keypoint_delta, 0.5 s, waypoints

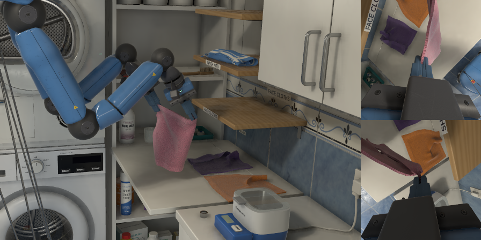R 55 397 1607, 47 86 22, 87 -49 7, 3. L -69 404 1733, 50 86 8, -66 44 -61, 3. Base. Camera 677, 1 25 97, 100 -3 0

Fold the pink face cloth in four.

R478503463498505484504500493 L524497490495500519494502505 B500500500
